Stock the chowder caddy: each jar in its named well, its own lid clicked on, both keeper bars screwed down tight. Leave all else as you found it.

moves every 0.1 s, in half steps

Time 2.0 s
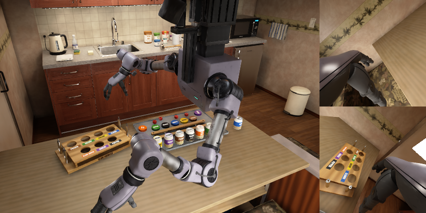C529 R437651553500600500409500459096t515488623i526605624m505606625r484606622l460602603e477634636 L467659367500600500591500541096t515512623i526395624m505394625r484394622l460398603e542661411

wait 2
Lr501511501l500502501
Lr504542494l505524507
Lr505563467l511553495
Lr504552447l512561468
Lr501525456l508541453
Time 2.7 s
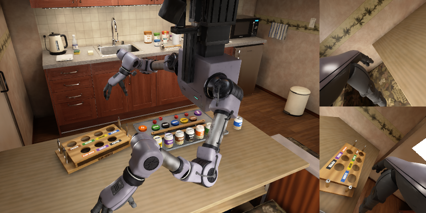C529 R437651553500600500409500459096t515488623i526605624m505606625r484606622l460602603e477634636 L467659367500600500591500541096t515512623i526395624m505394625r488448605l469437607e542661411

Lr500505477l502513464
Lr500501493l499499484
Lr500500495l500499494
R500496500 L500496500l500500496
R500484500e500484500 L500484500e500484500
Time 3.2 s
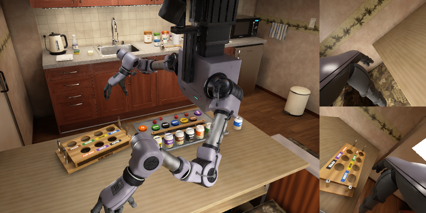C529 R437650553500600500409500459096t515488623i526605624m505606625r484606622l460602603e477634636 L467659367500600500591500541096t515512623i526395624m505394625r489460567l473463561e542661411

R500468500e502466501 L500468500e500468500
R500454500e498456499 L500452500e500454500
R500446500e494458495 L500446500e496452498
R500448500e495458496 L500448500e496452498
R498456499e498458499 L498456499e500456500
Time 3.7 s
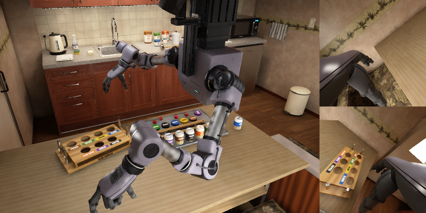C529 R437639553500600500409500459096t515488623i526605624m505606625r484606622l460602603e476624636 L467647367500600500591500541096t515512623i526395624m505394625r489460567l473463560e541651411

R500458500e500458500 L500460500e500456500
R500454500e500456500 L500456500e500456500
R500458500e502458501 L500458500e502458501
R500462500e502458501 L500460500e502458501
R500460500e502456501 L500460500e502458501
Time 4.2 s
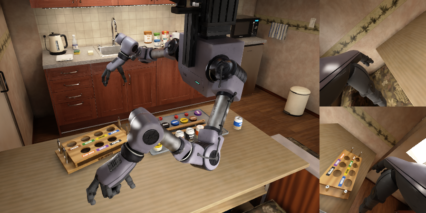C529 R437628553500600500409500459096t515488623i526605624m505606625r484606622l460602603e476613636 L467636367500600500591500541096t515512623i526395624m505394625r489460567l473463560e541639411

R500462500e503454504 L500462500e504460502
R500476500e506464505 L500476500e505470503
hold
hold
hold
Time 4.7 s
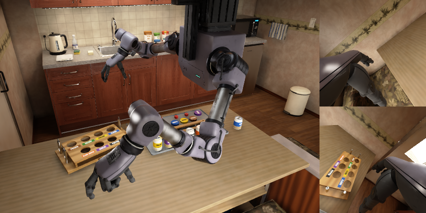C529 R437623553500600500409500459096t515488623i526605624m505606625r484606622l460602603e477606636 L467631367500600500591500541096t515512623i526395624m505394625r489460567l473463560e542633411

hold
hold
B500499501
B499496503
B497490506
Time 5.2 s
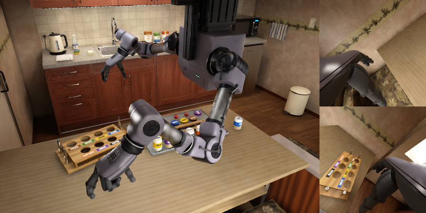C529 R437623554500600500409500458096t515488623i526605624m505606625r484606622l460602603e476606637 L468631367500600500591500542096t515512623i526395624m505394625r489460567l473463560e542633412

B494483510
B493477515
B491471519
B489464523
B488459526
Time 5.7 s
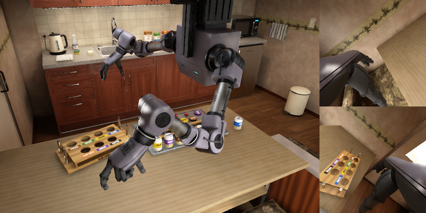C529 R433623561500600500412500453096t515488623i526605624m505606625r484606622l460602603e468606645 L476631377500600500588500547096t515512623i526395624m505394625r489460567l473463560e546633424

B487454530
B486450533
B484445535
B483441538
B482437540
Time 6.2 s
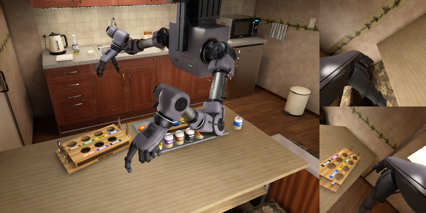C529 R425623573500600500419500442096t515488623i526605624m505606625r484606622l460602603e450606661 L490631396500600500581500558096t515512623i526395624m505394625r489460567l473463560e554633451

B482434542
B481431544
B480428546
B480428547
B479425548
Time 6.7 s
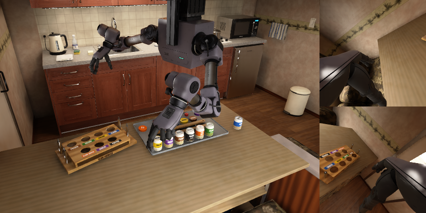C529 R411623588500600500429500430096t515488623i526605624m505606625r484606622l460602603e422606678 L505631424500600500571500570096t515512623i526395624m505394625r489460567l473463560e559633487

B479425549
B480425548
B480426548
B480428546
B480429545
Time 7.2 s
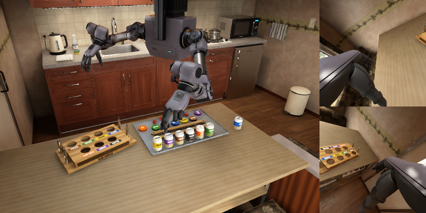C529 R395623601500600500442500418096t515488623i526605624m505606625r484606622l460602603e390606691 L515631455500600500558500582096t515512623i526395624m505394625r489460567l473463560e557633527

B481430544
B482434542
B483437541
L500500500 B483441539
B484445536
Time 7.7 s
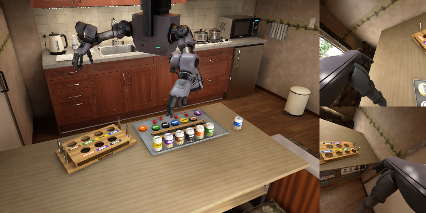C529 R379623610500600500455500411096t515488623i526605624m505606625r484606622l460602603e361606698 L519631483500600500545500589096t515512623i526395624m505394625r489460567l473463560e550633561

B485450532
B487454529
B488460525
B490465523
B491471519
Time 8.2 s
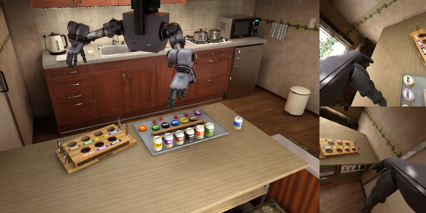C529 R368623614500600500464500407096t515488623i526605624m505606625r484606622l460602603e340606701 L519631502500600500537500593096t515512623i526395624m505394625r489460567l473463560e543633584

B493478514
B495484510
B497490507
hold
hold
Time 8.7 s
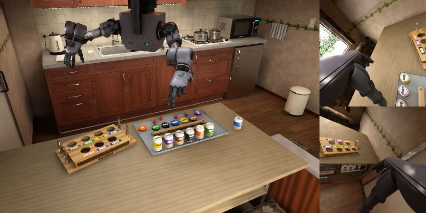C529 R365623615500600500466500406096t515488623i526605624m505606625r484606622l460602603e333606701 L520631507500600500534500594096t515512623i526395624m505394625r489460567l473463560e540633591

hold
hold
L502502501
L515510505t500497501i500503501m500504500
L533522509500498500500t500493501i499507501m500507500
L556536518500492500500t500490501i499510501m500510500
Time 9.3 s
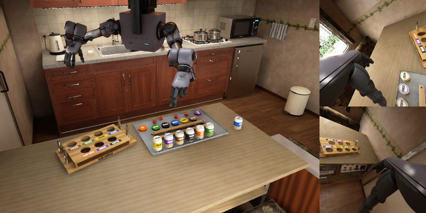C529 R365623615500600500466500406096t515488623i526605624m505606625r484606622l460602603e333606701 L523633507500600500534500594096t515510624i526398625m505397625r489460567l473463560e544634593

L572546525500484500500t500489501i499511500m500511500
L579554535500480500500t500489500i499510500m500511500
L581560540500480500500t500489500i499510500m500511500
L576562545499480502500t500496500i500501500m500502500r500500499
L574562548499478502500t500485500i499507500m500508500r500500497l500499498
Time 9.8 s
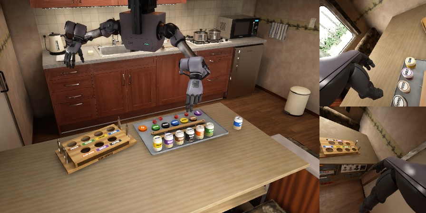C529 R365623615500600500466500406096t515488623i526605624m505606625r484606622l460602603e333606701 L540645515500600500520500598066t515494624i524413626m505412625r489460567l473463560e572631611

L566564553500480500500t500498500i500501500m500502500r500500499l500499500
L560570555500480500500t500498500i500503500m500504500r500500501
L552576553500484500500t500495499i500504499m500505499r500500501
L544580552500488500500t500501500i500501500m500501500r500500501
L536586546
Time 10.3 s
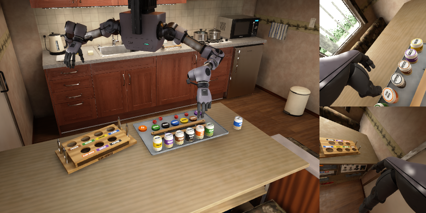C529 R365623615500600500466500406096t515488623i526605624m505606625r484606622l460602603e333606701 L557665529501600500503500600053t515486624i524418625m505418625r489460566l473462560e594611628

L527588537
L516580523501498503500
L506562510
L501542503500500500500
L497524501
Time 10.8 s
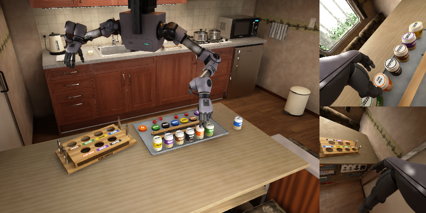C529 R365623615500600500466500406096t515488623i526605624m505606625r484606622l460602603e333606701 L561683535499600500501500600058t515490625i524416626m505417625r489460566l473462560e590623636

L500512500
L500506500
hold
hold
hold
L497508501
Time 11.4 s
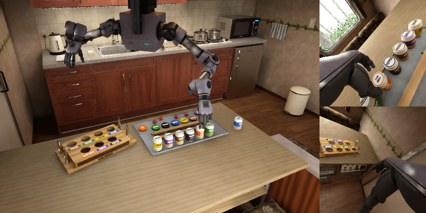C529 R365623615500600500466500406096t515488623i526605624m505606625r484606622l460602603e333606701 L561685535500600500501500600058t515490625i524416626m505417625r489460566l473462560e589626636

L497516501
L497526501
L500530500
L498536499
L500534500t500499500i500501500m500502500
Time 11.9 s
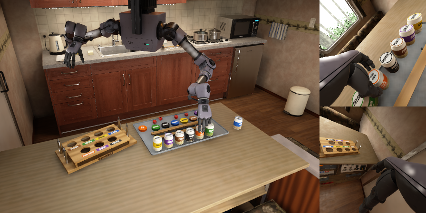C529 R365623615500600500466500406096t515488623i526605624m505606625r484606622l460602603e333606701 L560692535500600500501500600058t515490625i524416626m505417625r489460566l473462560e583633638

L500526500t500496500i500504500m500505500
L500518500t500492500i499508500m500509500
Lt500489500i499510500m500511500
Lt500489500i499511500m500505500
L502500501t500502500i500505500m500499500
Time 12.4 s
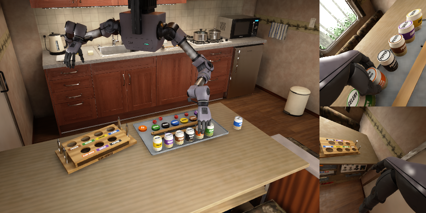C529 R365623615500600500466500406096t515488623i526605624m505606625r484606622l460602603e333606701 L560695535500600500501500600044t515484625i523425626m505424626r489460566l473462560e580637638

Lt500495499i500503499m500504499
Lt501482496i499508498m500510497r500500497l500500498
Lt503469492i499513497m500515496
L500498500t503467491i499515496m500515495r500500497l500500497
L500482500t503467491i499517496m500517495r500500497
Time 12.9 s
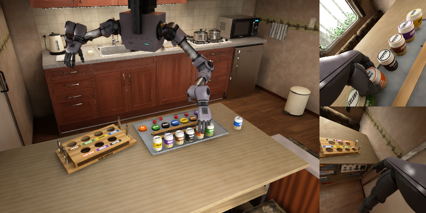C529 R365623615500600500466500406096t515488623i526605624m505606625r484606622l460602603e333606701 L560695535500600500501500600042t515482624i523426625m505425625r489460563l473462557e580636638

L498458499r500500497l500500498
L497426496l500500498
L489404495r500500497l500500498
L468396489500504500500
L443410484500508500500r500499497l500499498
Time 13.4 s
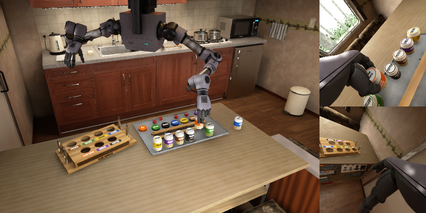C529 R365623615500600500466500406096t515488623i526605624m505606625r484606622l460602603e333606701 L556675533500600499503501600041t515483625i523426625m505425625r489460559l473462554e591621634

L414434475500514500500
L399464470502520501500
L385484468502524501500r500499499l500499498
L387490467500524500500
L386494466500524500500
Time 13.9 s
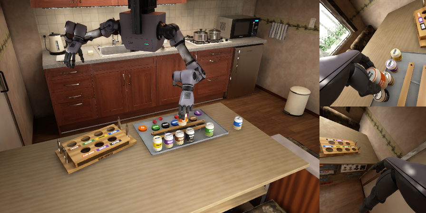C529 R365623615500600500466500406096t515488623i526605624m505606625r484606622l460602603e333606701 L529667526500600500521500598041t515483625i523426625m505425625r488458557l472460552e565644624

L384494465500524500500r500499499l500499499
L386494466500524500500
L386494466500526500500
L386496466500526500500
L389498468498524499500
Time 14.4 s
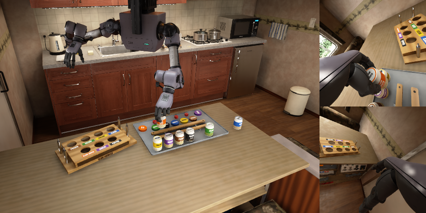C529 R365623615500600500466500406096t515488623i526605624m505606625r484606622l460602603e333606701 L500666518500600500542500591041t515483625i523426625m505425625r488458556l472459551e528652611

L387504469498524499500
L389510468500522500500
L396524468500516500500
L405536471500512500500
L437544484
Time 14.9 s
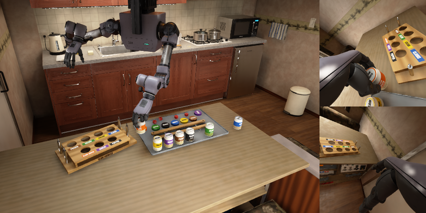C529 R365623615500600500466500406096t515488623i526605624m505606625r484606622l460602603e333606701 L475670511500600501555499583041t515483625i523426625m505425625r488458556l472459551e502647605

L469542490
L493528497
L500510500
hold
Lt505467490r500499500
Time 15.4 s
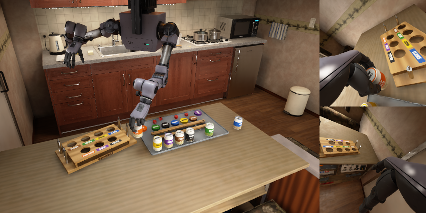C529 R365623615500600500466500406096t515488623i526605624m505606625r484606622l460602603e333606701 L471676510500600500556500583041t515483625i523426625m505425625r488458556l472459551e500647605

B501500500
B505495500
B513485499
B523473499
B531463498
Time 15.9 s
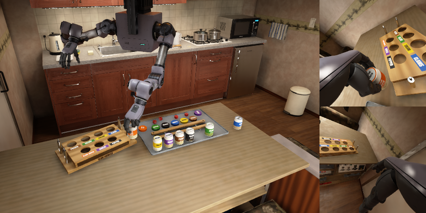C529 R356623612500600500466500406096t515488623i526605624m505606625r484606622l460602603e326606699 L462676506500600500556500583041t516482624i523426625m505425625r488457556l472459551e493647603

Lt502468491 B537456498
B541453498
B542452498
B539455498
B534460498
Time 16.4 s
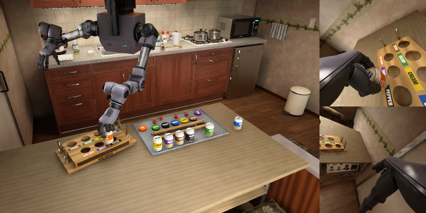C529 R328623602500600500465500406096t515488623i526605624m505606625r484606622l460602603e297606689 L433676496500600500557500582041t515482624i523426625m505425625r488457556l472459551e463647591

B528467498
B520476498
B510488499
Lt503469491
hold
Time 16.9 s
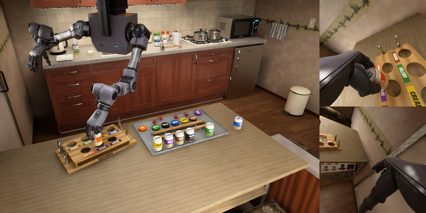C529 R315623598500600500465500406096t515488623i526605624m505606625r484606622l460602603e284606685 L420676492500600500557500582041t515482624i523426625m505425625r488457556l472459551e450647587

hold
hold
hold
L478500494500504500500
L456500486500508500500
L432500479500514500500
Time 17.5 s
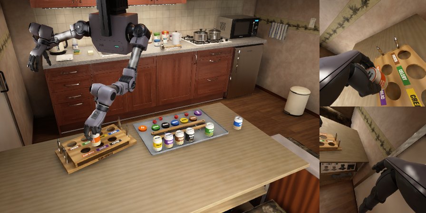C529 R316623598500600500465500406096t515488623i526605624m505606625r484606622l460602603e285606685 L417676491500600500558500581041t515482624i523426625m505425625r488457556l472459551e447645585

L426506478500516500500
L441514483
L469520492500504500500
L490522498
L496516498
